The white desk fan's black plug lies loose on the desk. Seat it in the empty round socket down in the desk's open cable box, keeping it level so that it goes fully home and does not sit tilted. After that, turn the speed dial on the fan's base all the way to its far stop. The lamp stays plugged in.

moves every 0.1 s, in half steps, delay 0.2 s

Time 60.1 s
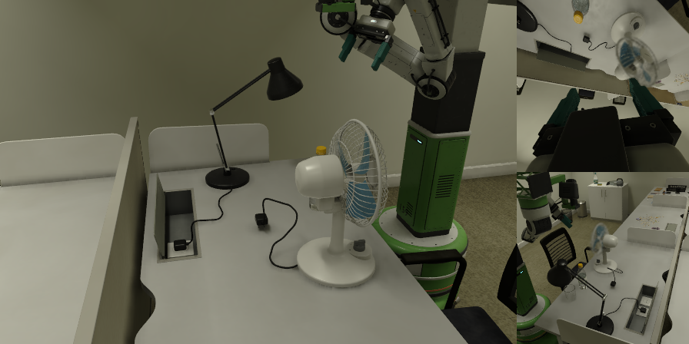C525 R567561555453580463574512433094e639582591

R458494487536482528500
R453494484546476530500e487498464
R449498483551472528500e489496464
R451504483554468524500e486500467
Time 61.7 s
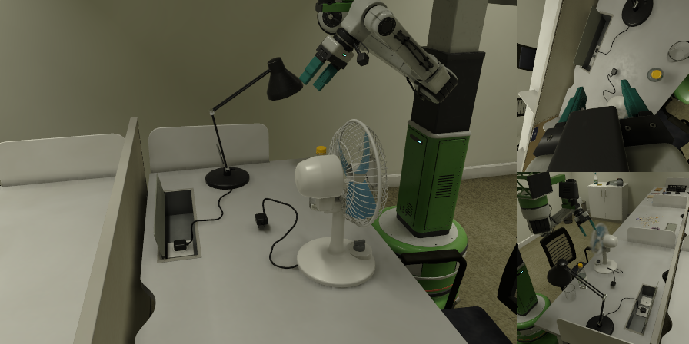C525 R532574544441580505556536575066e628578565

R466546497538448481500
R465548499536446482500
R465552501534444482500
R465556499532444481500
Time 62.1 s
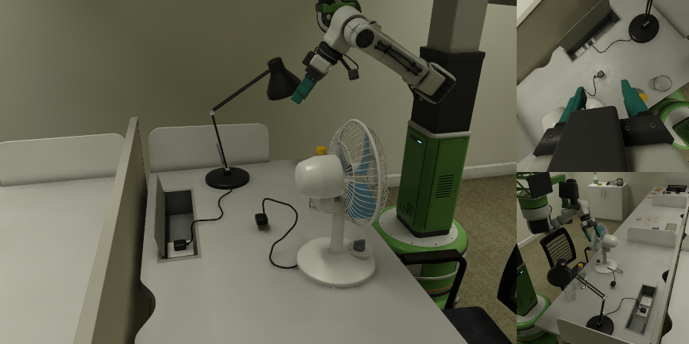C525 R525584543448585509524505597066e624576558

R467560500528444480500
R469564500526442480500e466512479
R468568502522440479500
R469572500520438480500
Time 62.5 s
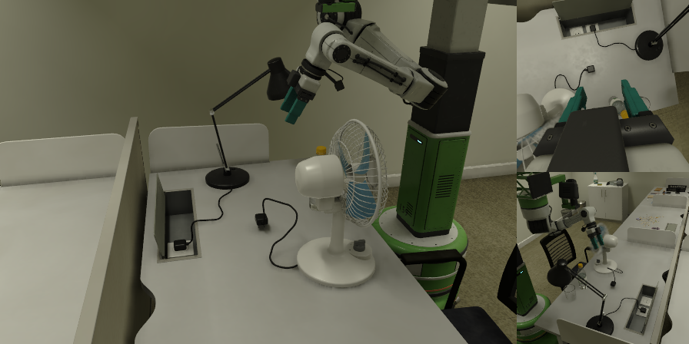C525 R517596543457590509482482597066e616579553

R469576500515438481500
R471578499511436480500
R472580497507436481500
R474582495502436484500
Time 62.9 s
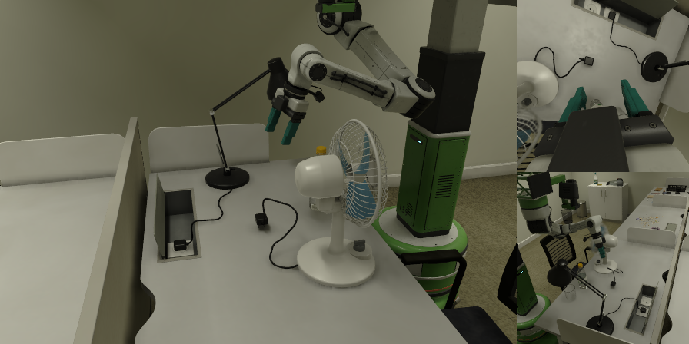C525 R510613543468595504438476575066e608584550

R475584494500436485500
R476584490496434484500
R476588488494434484500
R479590486491438485500e446540519
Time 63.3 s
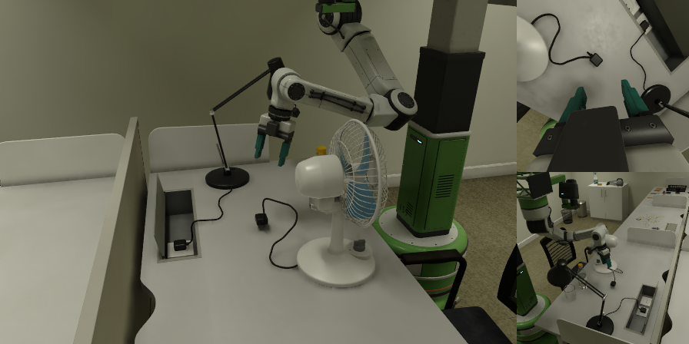C525 R505631542481598493408484536066e597594552

R483584485491446485500e448532518
R487574484493456486500e453526515
R490558489494470490500
R494540492496482493500
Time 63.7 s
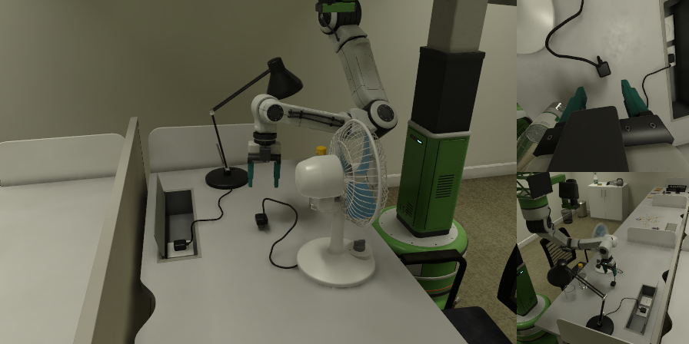C525 R500650539498599483400497494066e585603556

R497518495
R500504500500498500500
hold
R500500500
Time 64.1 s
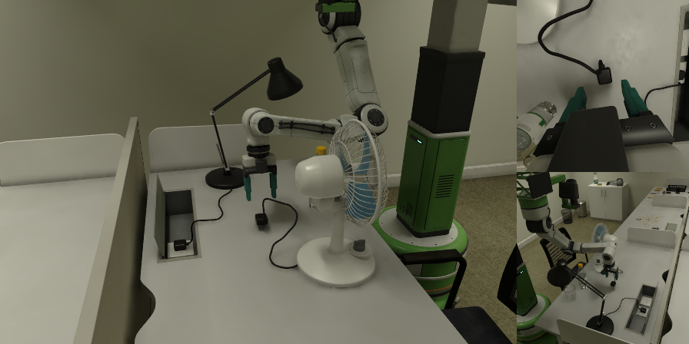C525 R499657537504598481402501482066e579606558

R498502500
R499514498
R499528496
R499540496498500500500
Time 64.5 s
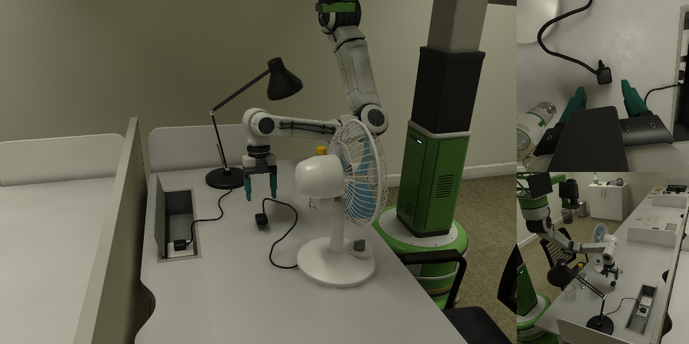C525 R499658537504598481402500482066e579606558

R499546496
R500548494
R501546494500498500500
R501538494
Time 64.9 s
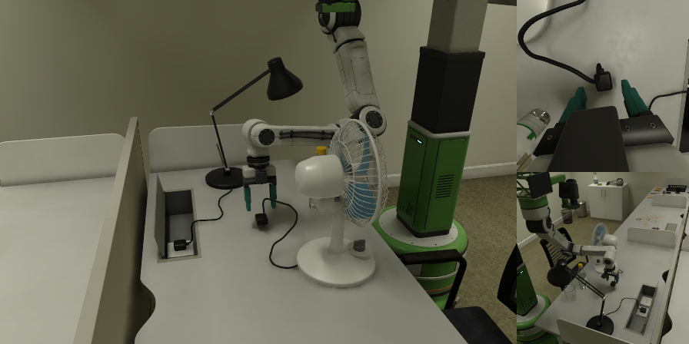C525 R499667536504598480402501482066e579608560

R501528494
R500518498
R500510498e501498496
R500504498
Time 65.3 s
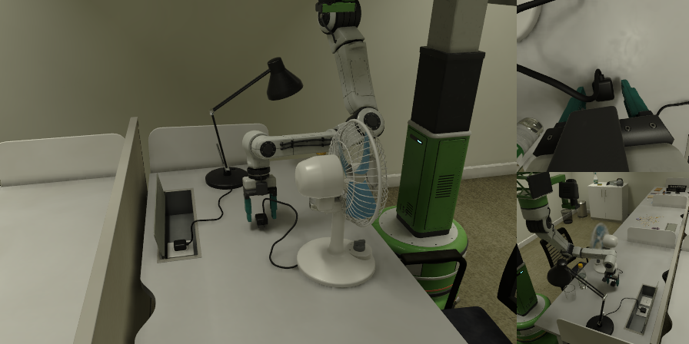C525 R499675535505598480402501481066e578609562

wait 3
R500500500500500500460
R500500500500500500460
R500500500500500500460
hold
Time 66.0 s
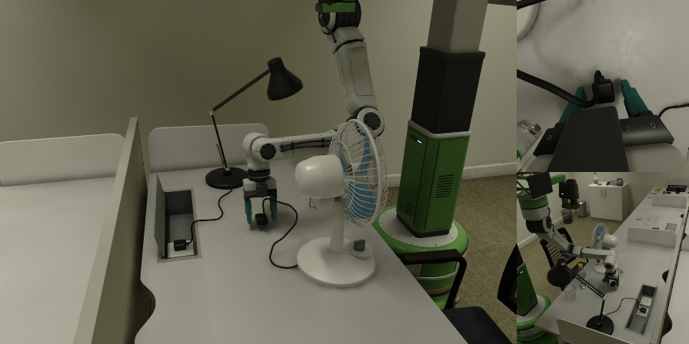C525 R499676534505598480402501481066e578609562

R500500502500500500460
R500498502500500500460
R500498500500500500460
R500500498500500500463
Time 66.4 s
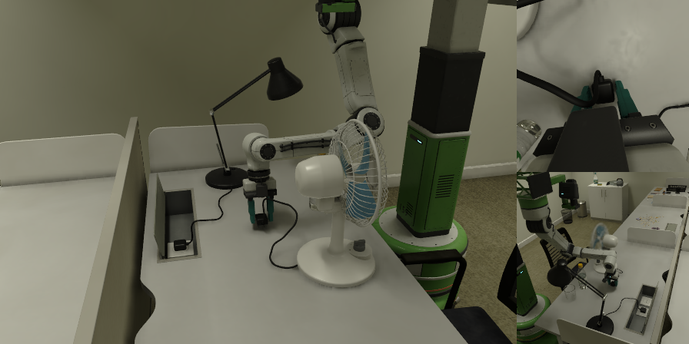C525 R499676534505598480402501481041e578609562

R500500500
hold
R498498501498502500500
R484486500493512496500
R465472499488524491500
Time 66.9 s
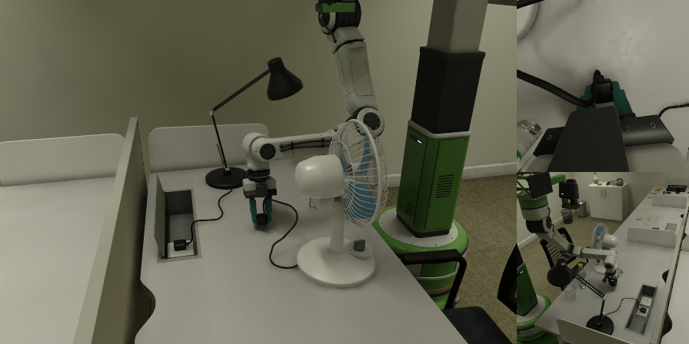C525 R499676534505598480402501481035e578609562

R436460498482532489500
R412456496480538491500
R395462490486546492500e411462454
R389474482495552497500e412456457
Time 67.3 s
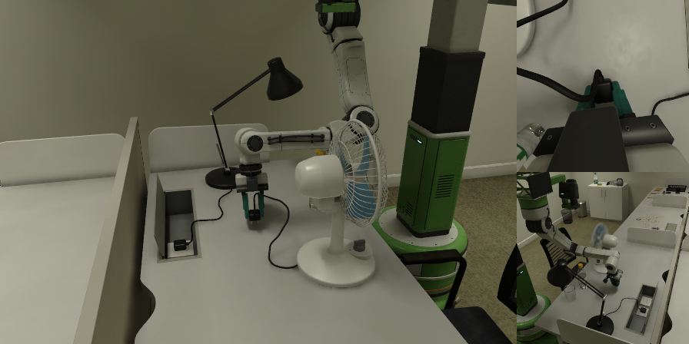C525 R491671534506596471400505496035e571607557

R397484474503558497500e425454462
R411490467510562494500e436454467
R425492462512564493500e443454471
R431492462514564493500
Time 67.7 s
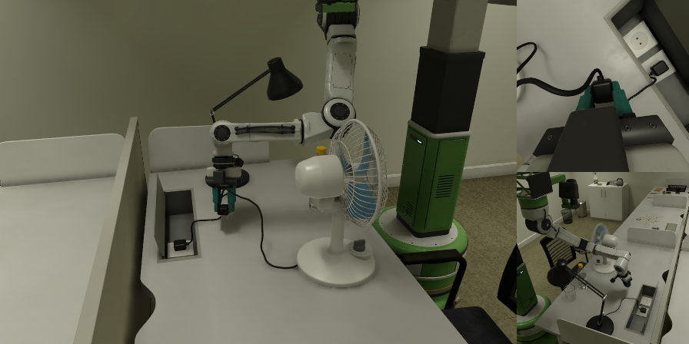C525 R469665531499594466406511533035e552598548

R437490463516564496500
R441490466515562498500
R444494467512558501500
R448496470512554503500
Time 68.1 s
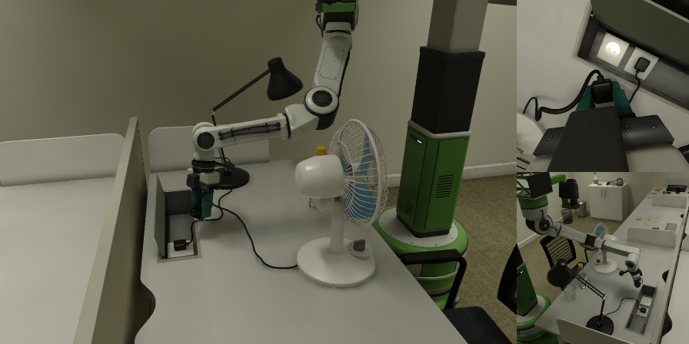C525 R453663523490597478432510573035e540588543

R457496474509546504500
R466496481505538503500
R474498487501528502500
R482496491500518502500
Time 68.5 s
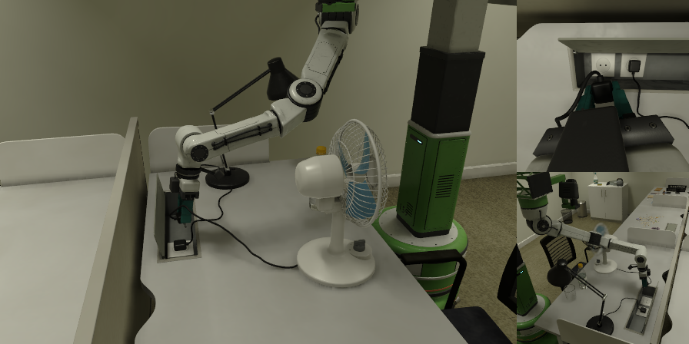C525 R442662517484598493466501594035e528583543

R491496494500510502500
hold
hold
hold
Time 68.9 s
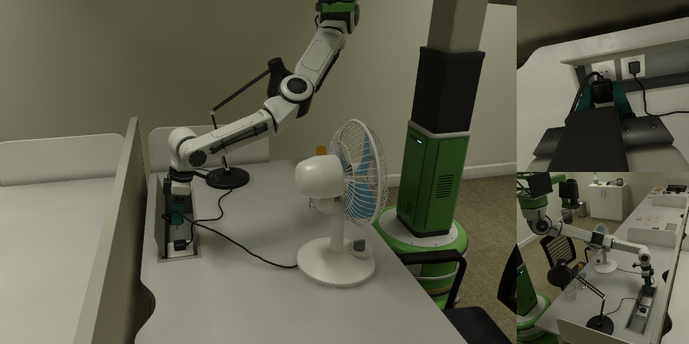C525 R438662514481598497480500598035e523581545

R500504502
R500512502e499510498
R500526500e501526496
R500538498e500540498
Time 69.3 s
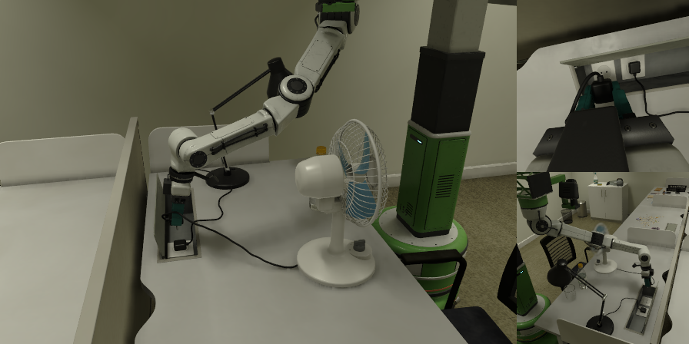C525 R438663515481598497481500598035e523581545

R500548500e498544501
R500554500e495546505
R500548500e497544503
R500540500e500542500
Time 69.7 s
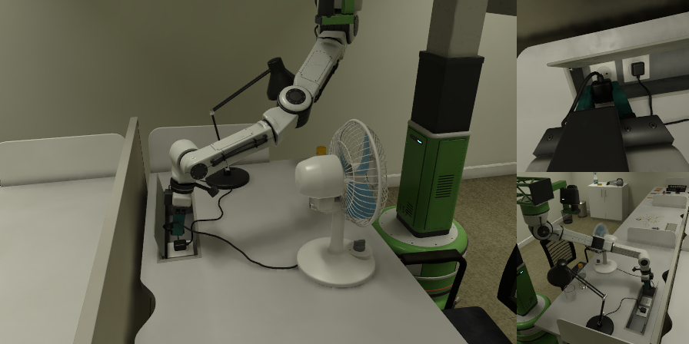C525 R438672514481598497481500598035e523588545

R502538500e502542499
R502540500e502542499
R500540500e500542500
R500542500e500542500
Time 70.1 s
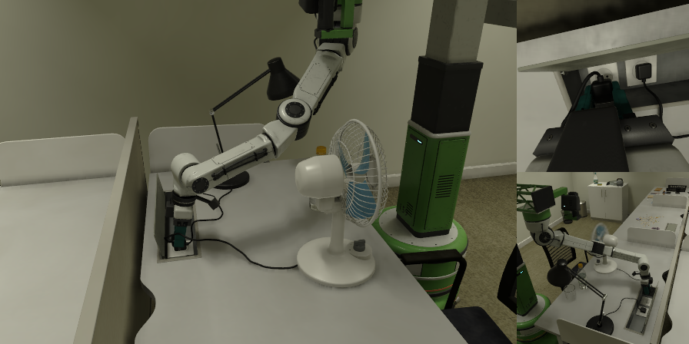C525 R438682514481598497481500598035e522598545

R500540502e500542500
R500538500e502540499
R500530500e505538495
R500518500e505528495
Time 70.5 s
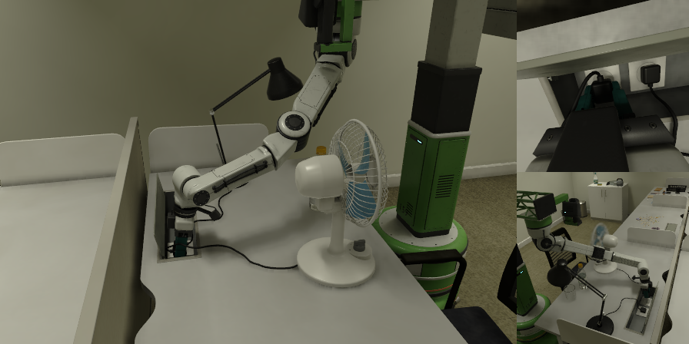C525 R438691515481598497481500598035e522607545

hold
hold
hold
hold
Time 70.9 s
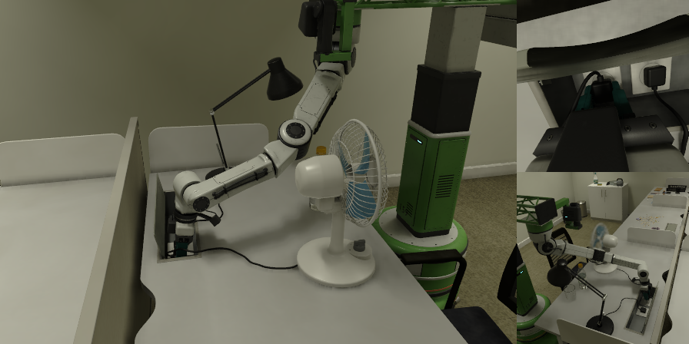C525 R438694514481598496481500598035e523613544

hold
R500502500
R500506500498502500500
R500510500
R500510500
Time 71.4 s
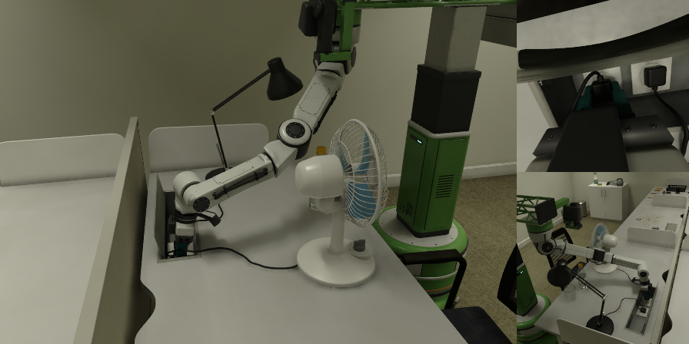C525 R438695514481598496481500598035e523613545

R498510500
R500510500
R500512500
R500512500
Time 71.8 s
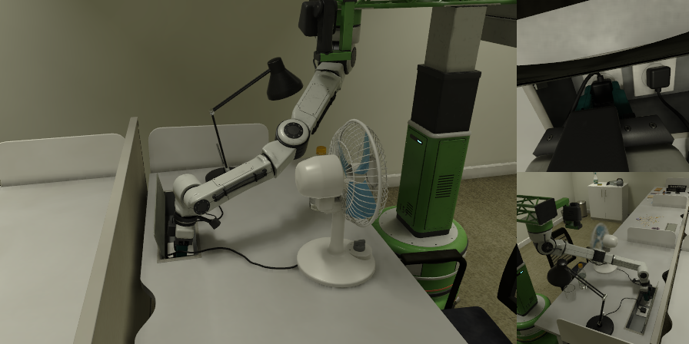C525 R438697514481598496482501598035e522613546

R500512502
R500510500
R500510500
R500514500
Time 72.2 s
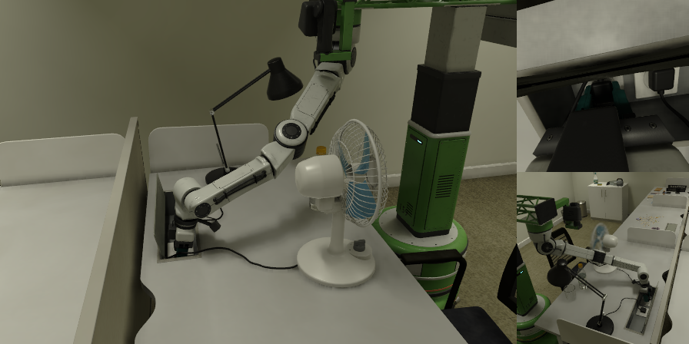C525 R438699514481598496482501598035e521614547

R500516500
R500516500
R502514500
R502516500
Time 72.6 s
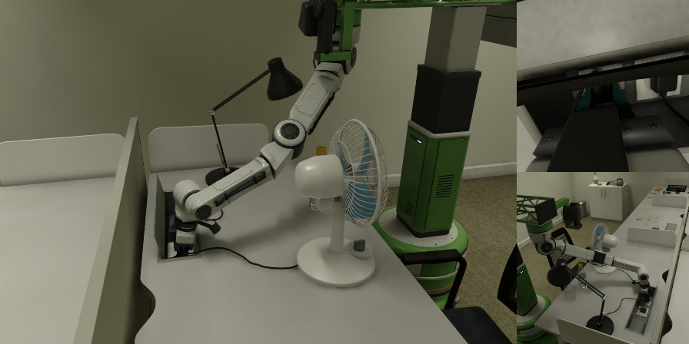C525 R438701514481598496481501598035e520614548

R502520500
R503524503498502500500
R503528503
R503530503
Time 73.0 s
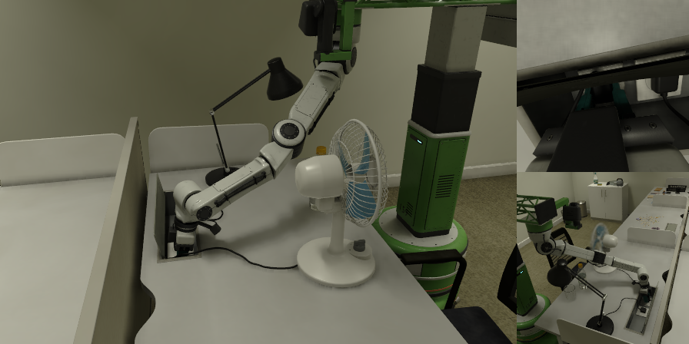C525 R438702514481598496482500598035e519614548

R503528503
R505532503
R505536503
R500502500
hold
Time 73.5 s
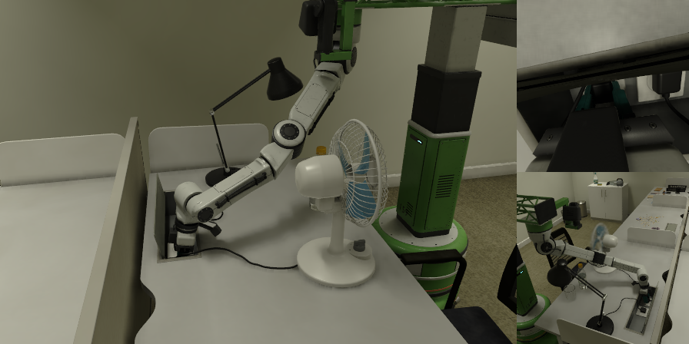C525 R438703514480598496482501598035e519615549

R500502500500500500500
hold
hold
hold
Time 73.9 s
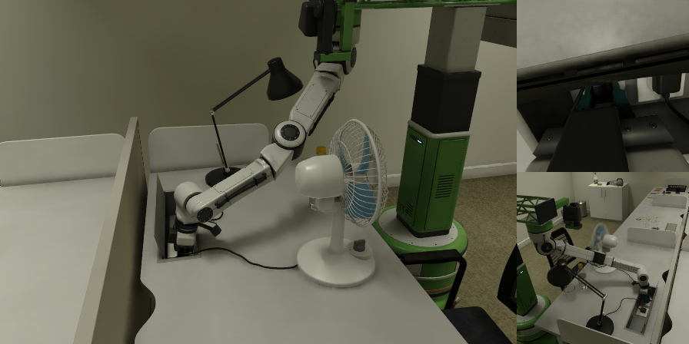C525 R438703514481598496482501598035e520615548

R500498500
R500496500
hold
hold
R500498500
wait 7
R500498500500500500515
hold
hold
hold
hold
hold
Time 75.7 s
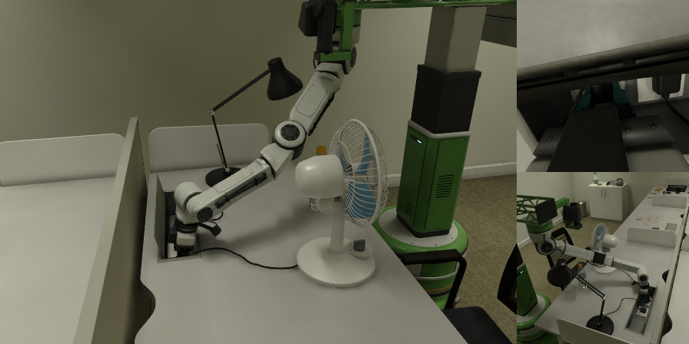C525 R438702514480598496481501598041e520615548

hold
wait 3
R502496500
R500486500e500486500
R500472500e498470501
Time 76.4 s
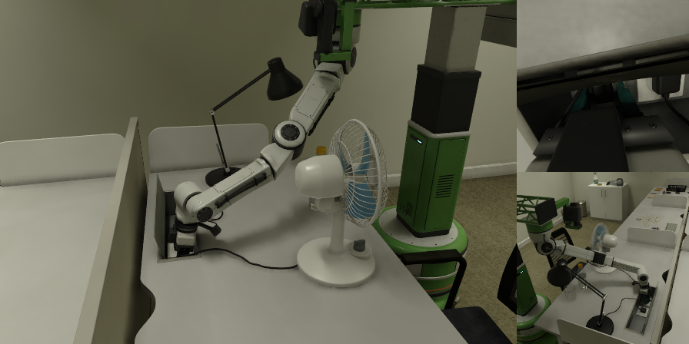C525 R438702514481598496482501598050e520615548

R500458500e500460502
R502450500e505456497
R500444500e506454493
R498448500e503456497
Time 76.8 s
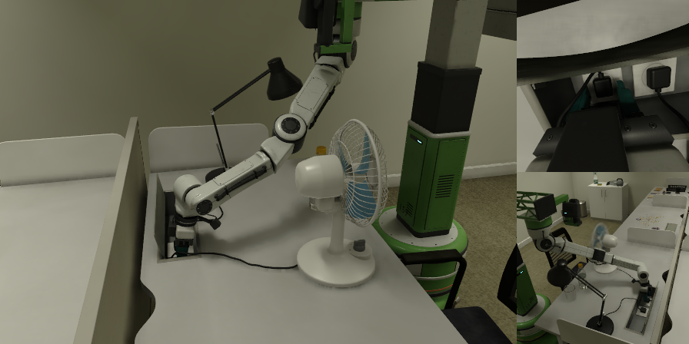C525 R438696514481598496482501598050e520610548

R498454500e500458500
R498454500e500458500
R499452498e500456498
R500456500e502458499
